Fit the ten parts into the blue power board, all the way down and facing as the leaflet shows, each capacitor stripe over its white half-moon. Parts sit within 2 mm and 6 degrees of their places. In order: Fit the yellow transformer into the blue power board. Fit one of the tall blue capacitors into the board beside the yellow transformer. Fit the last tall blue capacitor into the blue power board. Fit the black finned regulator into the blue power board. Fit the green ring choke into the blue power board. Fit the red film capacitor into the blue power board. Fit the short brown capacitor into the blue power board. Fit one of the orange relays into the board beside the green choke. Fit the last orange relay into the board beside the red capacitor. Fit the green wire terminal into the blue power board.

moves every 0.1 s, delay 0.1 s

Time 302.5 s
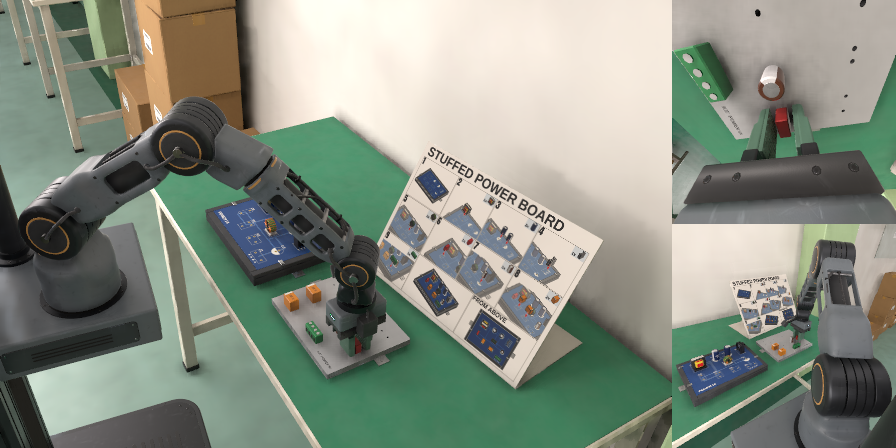C536 R510724460500600501586500551023e444620470

hold
hold
hold
hold
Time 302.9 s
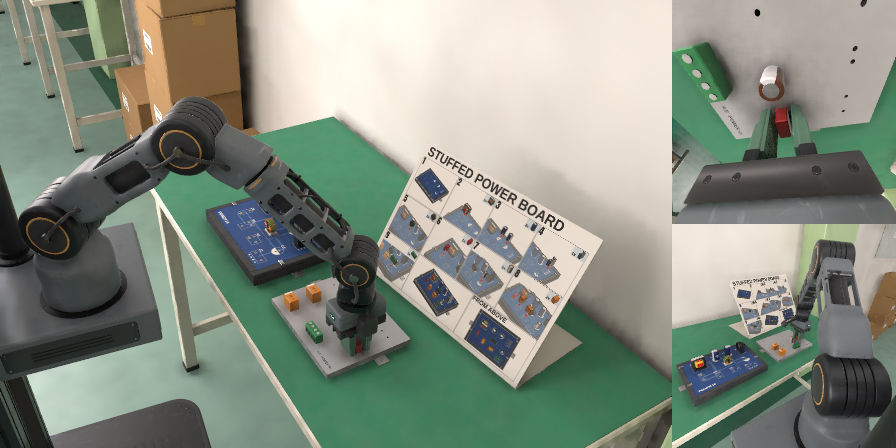C536 R510724460500600500586500551016e444620470

hold
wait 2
R500494500
R499487501500499500500
R497476505500498500500
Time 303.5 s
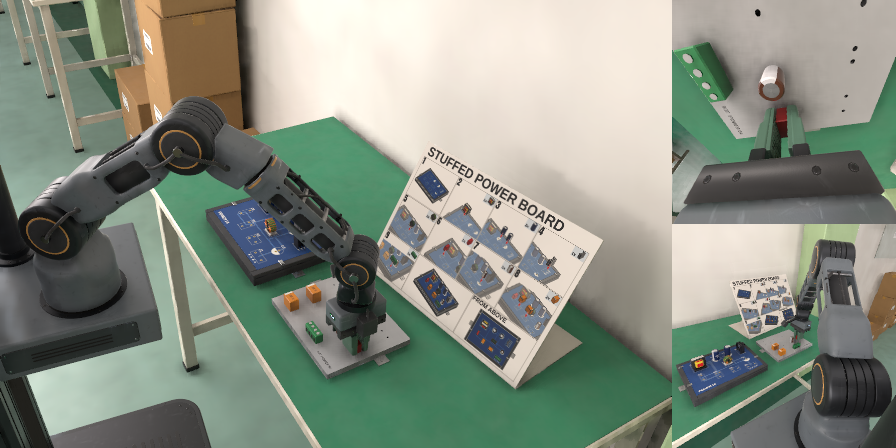C536 R510723460500600500586500551012e444620470

R494469511500495500500
R488467521500491500500
R482472531500487500500
R475482543500482501500
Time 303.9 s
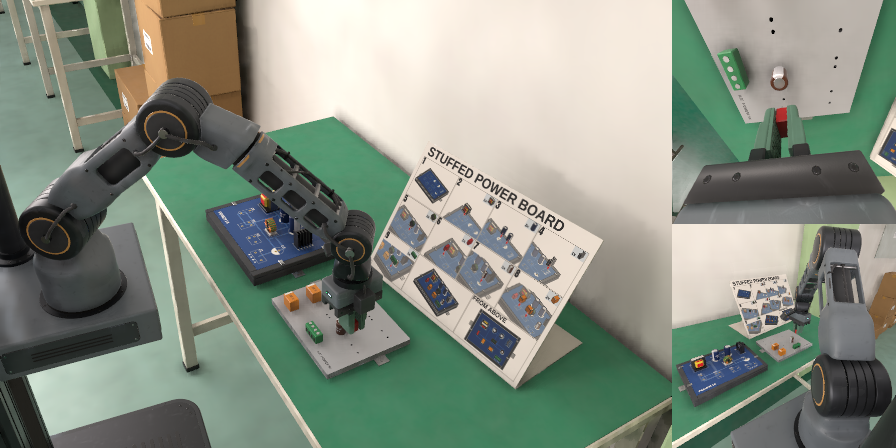C536 R507711464501600500582500557012e438612473

R471491551500479501500
R469498554500477500500
R468500556501477500500
R468500556501476501500
